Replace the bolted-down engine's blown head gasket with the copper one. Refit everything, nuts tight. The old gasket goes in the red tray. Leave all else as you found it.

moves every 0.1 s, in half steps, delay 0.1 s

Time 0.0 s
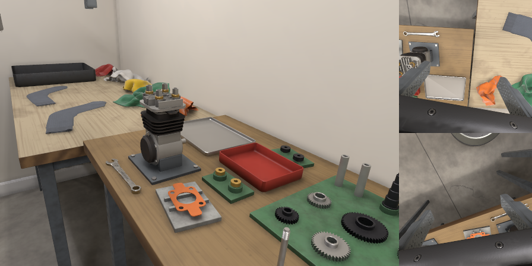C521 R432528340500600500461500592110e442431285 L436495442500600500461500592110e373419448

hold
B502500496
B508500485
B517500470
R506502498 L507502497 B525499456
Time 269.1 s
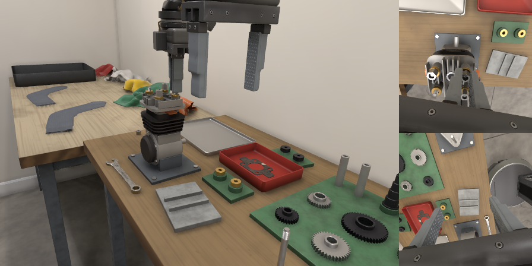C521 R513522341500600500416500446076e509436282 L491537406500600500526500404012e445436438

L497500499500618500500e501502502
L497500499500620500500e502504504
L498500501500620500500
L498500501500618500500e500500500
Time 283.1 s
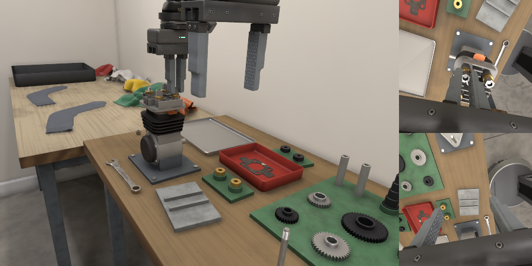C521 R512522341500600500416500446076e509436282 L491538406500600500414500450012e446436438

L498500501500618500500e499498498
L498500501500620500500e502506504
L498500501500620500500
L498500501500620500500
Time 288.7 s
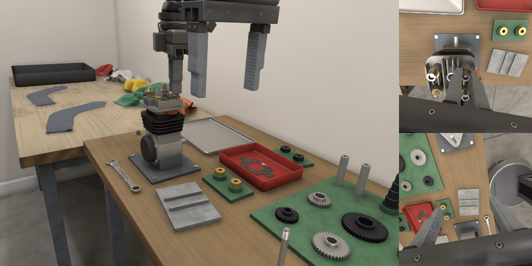C521 R512522341500600500416500446076e509436282 L491538406500600499524499403012e446439440

L498500501500616500500e499492492
L498500501500616500500e499498498
L498500501500618500500e501502502
L498500501500616500500e502500499
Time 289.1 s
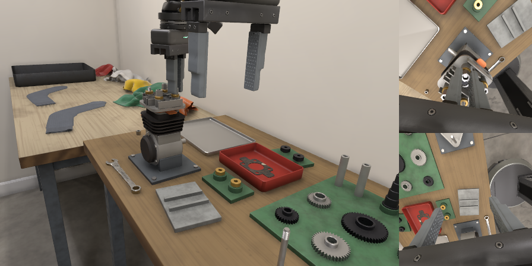C521 R512522341500600500416500446076e509436282 L491538406500600500442500418012e446436438

L497500499500616500500e502502499
L497500499500616500500e501504502
L497500499500616500500
L497500499501616502500e501500497
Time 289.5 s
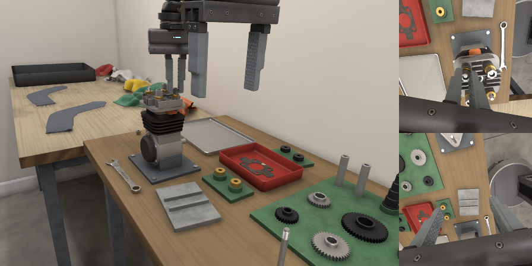C521 R513522341500600500416500446076e509436282 L491538406500600500401500490012e446437438

L497500499501592502500
L497500499498546501500
L498500501500514500500
L498500501500504500500
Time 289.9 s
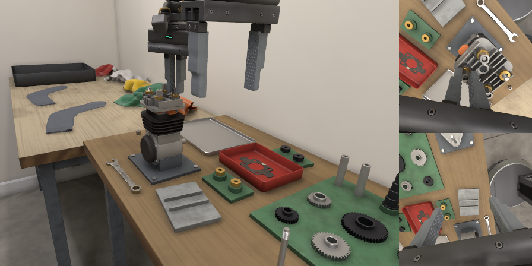C521 R513522341500600500416500446076e509436282 L491538406500600500413500549013e446436438

hold
L498500501500502500513
hold
hold
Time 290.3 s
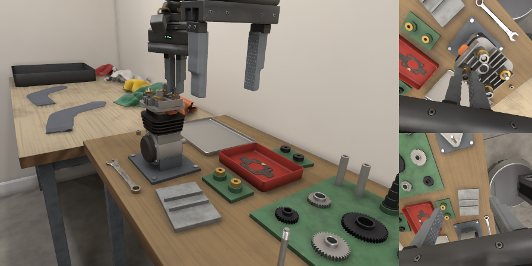C521 R512522341500600500416500446076e509436282 L491538406500600500413500550013e446436438

hold
L500500500
hold
L499486503500488500500
L496462506500466500500
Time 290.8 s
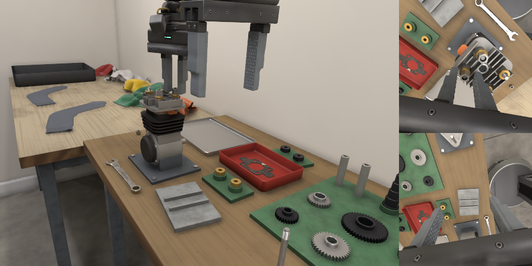C521 R512522341500600500416500446076e509436282 L491538406500600500414500550026e446436438

L485456521500438500500
L471472545500410500500
L463490561500392500500
L461498566498386501500
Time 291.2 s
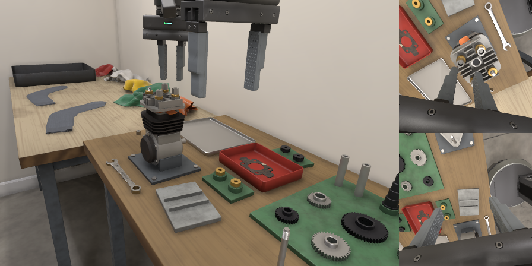C521 R512522341500600500416500446076e509436282 L488531411500600500400500510026e442433445

L460498565498386501500
L457498564501386502500
L459496563501386502500
L459498563500384500500e461510566
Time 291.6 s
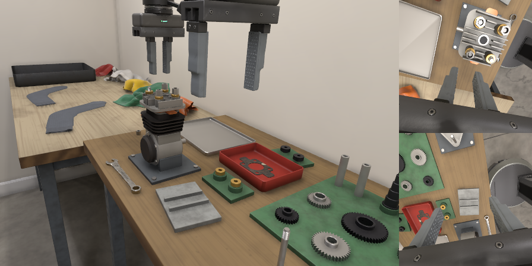C521 R512522341500600500416500446076e509436282 L479531425500600500425499433026e436436462

L459498563500386500500
L458498565501388502500
L460500565501388502500
L460502565500386500500e453514554
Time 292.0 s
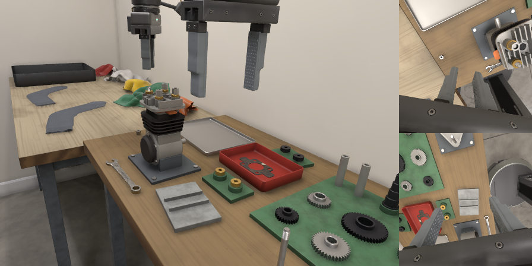C521 R512522341500600500416500446076e509436282 L471530438500600499500499400026e427439476

L461512562500386500500e455518552
L461526558500384500500e459528548
L468542548501386502500e471540540
L477556538501386502500e484548533
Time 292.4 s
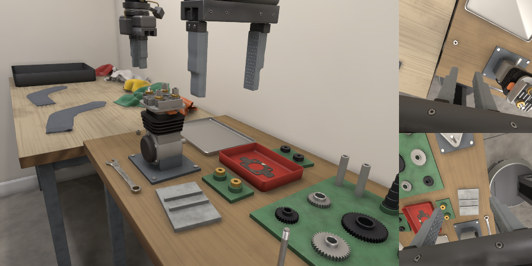C521 R512522341500600500416500446076e509436282 L462533451501600499574499433026e417443488

L486566523500386500500e497554523
L494572511500386500500e506556515
L495576504500394500500
L498578501500412500500
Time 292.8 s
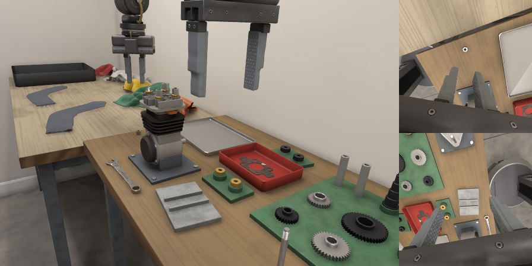C521 R512522341500600500416500446076e509436282 L459546457500600499599500511026e415455493

L500588500500440500500
L500600500500472500500
L500598500
L500582500
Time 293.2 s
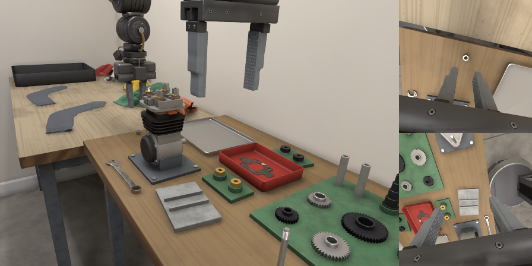C521 R512522341500600500416500446076e509436282 L459565457500600500584500554026e418470494

L500552500e509530496
L500522500e506510498
L500504500
hold
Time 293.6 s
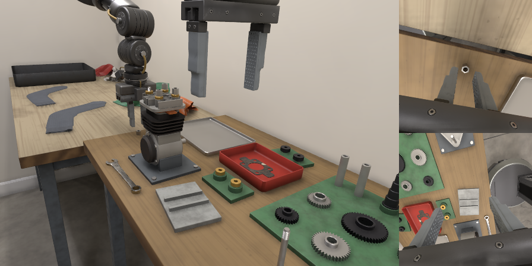C521 R512522341500600500416500446076e509436282 L459578457500600500584500554026e420478493

hold
L500516500500498500500
L500532500
L497534499
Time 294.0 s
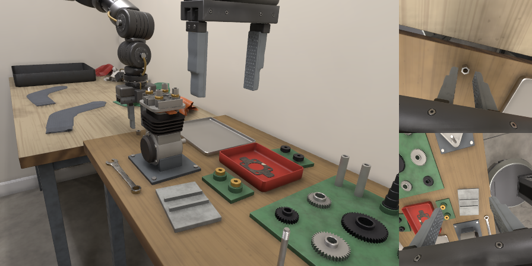C521 R512522341500600500416500446076e509436282 L459580457500600500584500555026e420479493

L498526501
L500514500
hold
hold
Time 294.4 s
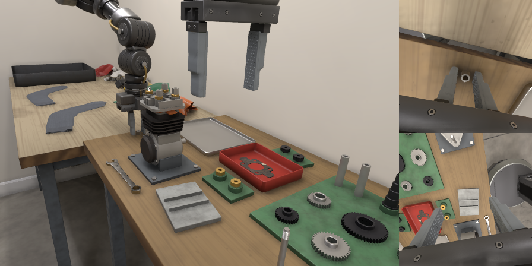C521 R512522341500600500416500446076e509436282 L459585457500600500584500555026e420483492

hold
L500500500500500500474
hold
hold
hold
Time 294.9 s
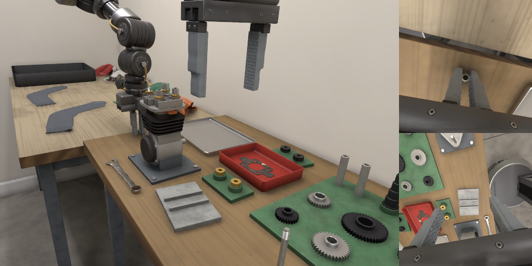C521 R512522341500600500416500446076e509436282 L459585457500600500584500555012e421483492

L500490500
L500470500
L500444500
L500418500
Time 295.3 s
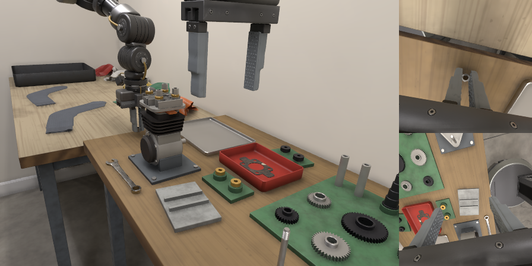C521 R512522341500600500416500446076e509436282 L459580457500600500584500555012e420481493

L500402500e491424504
L498396501
L498398501501492502500
L500396500501482502500e487412490
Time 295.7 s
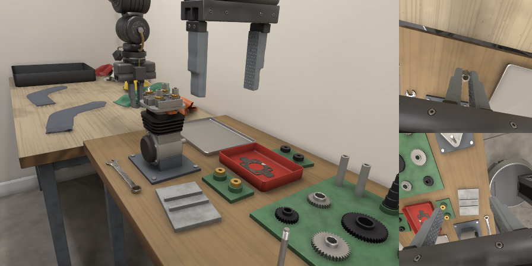C521 R512522341500600500416500446076e509436282 L458560457501600500583500555012e418467494

L502398495500470500500e486410487
L505398485500462500500e489410479
L512410467500460500500e501418467
L522426443501458502500e524438453
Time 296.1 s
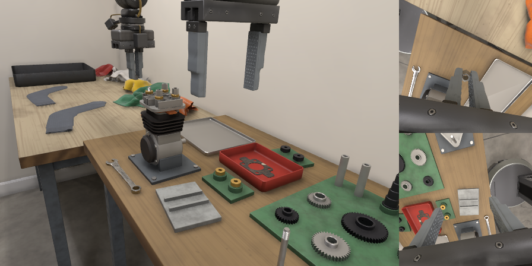C521 R512522341500600500416500446076e509436282 L459538455501600500568499573012e415449491

L529452420499458503500e546466444
L537478406498458501500e558486441
L538498404500458500500e564498436
L535504403500458500500
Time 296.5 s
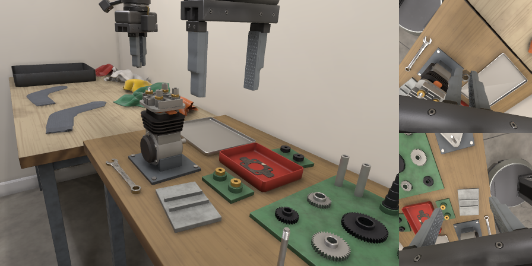C521 R512522341500600500416500446076e509436282 L466529438500600500543500590012e423440480

L535504403499458498500
L535504403499458498500
L530510418499464498500
L523522441500474500500
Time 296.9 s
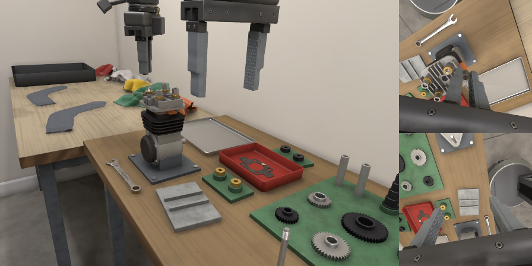C521 R512522341500600500416500446076e509436282 L473531418500600501514499599012e436442465

L513522469500486500500
L503514488
hold
hold
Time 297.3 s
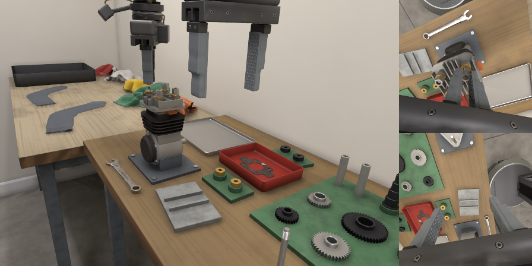C521 R513522341500600500416500446076e509436282 L476534411500600501505499600012e442445458

hold
L501512502e499502503
L501522502497508499500e502508504
L499518503497548499500e499500503
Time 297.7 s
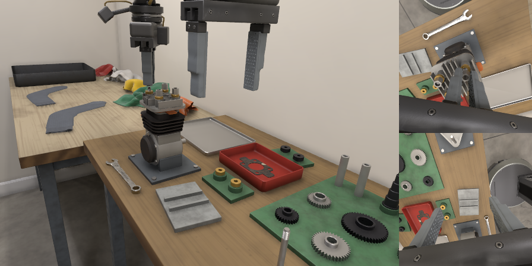C521 R512522341500600500416500446076e509436282 L476536412500600501505500600012e442445458

L499506503500592500500
L498502501502616499500
L498502501500622500500
L498502501500618500500e496478486
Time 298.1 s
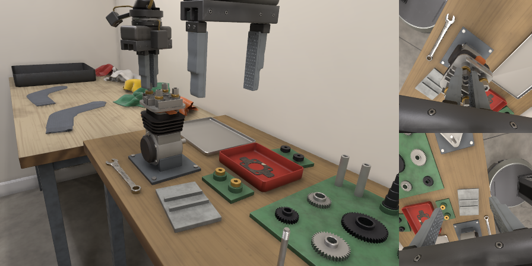C521 R512522341500600500416500446076e509436282 L476537412500600500566500575012e442444458

L498502501502620499500
L499502503502620499500
L499502503500618500500
L499502503500618500500e497478484
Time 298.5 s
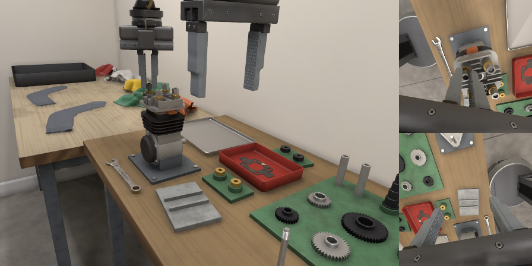C521 R512522341500600500416500446076e509436282 L476537412500600499600500498012e441440456

L499502503502620499500
L501502502502620499500
L501502502502620499500e496480480
L501502502500620500500
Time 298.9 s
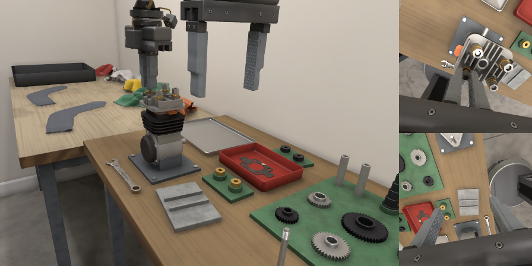C521 R512522341500600500416500446076e509436282 L476537412500600500562500422012e440435452

L501502502500620500500
L501502502500618500500e496478480
L501502502500620500500
L501502502500620500500
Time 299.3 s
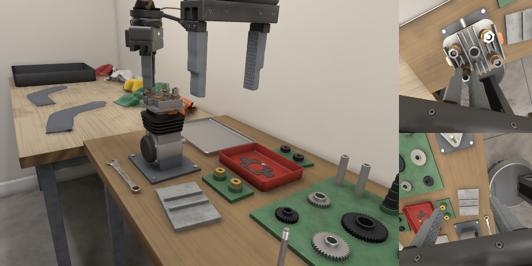C521 R512522341500600500416500446076e509436282 L476537412500600500480500402012e439431449

L501502502500620500500
L501502502500618500500e498492490
L501502502500618500500
L500502500500618500500e501498497
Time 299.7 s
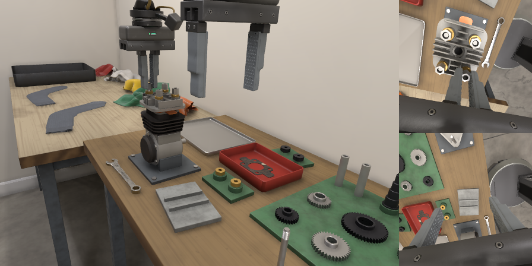C521 R512522341500600500416500446076e509436282 L476537412500600500407500463012e439427445

L500502500500618500500e502504504
L500502500500618500500
L500502500500620500500e501502502
L500502500500620500500
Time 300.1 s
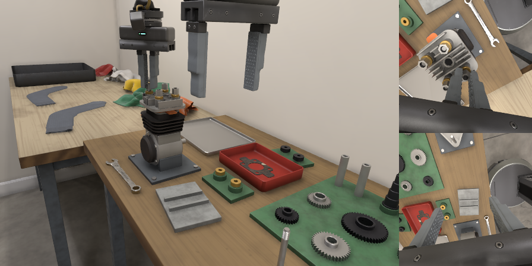C521 R512522341500600500416500446076e509436282 L476537412500600500407500537012e439427444

L500502500500610500500
L498502501500568500500
L498502501500528500500
hold
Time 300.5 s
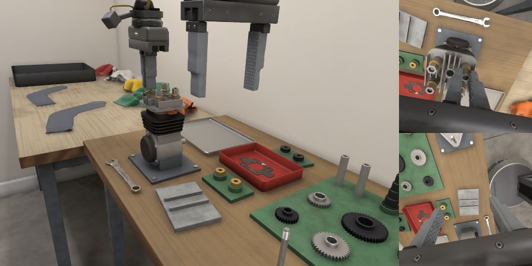C521 R512522341500600500416500446076e509436282 L476537412500600500448500585012e438426443

hold
L498502501500498500510
L498502501500498500509
hold
hold
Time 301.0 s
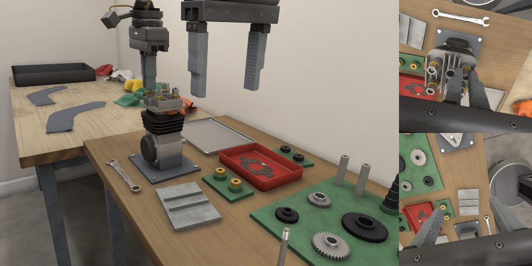C521 R512522341500600500416500446076e509436282 L476537412500600500449500586016e438426443

L500500500500492500500
L502500499500452500500
L502500499500406500500
L500498500500384500500
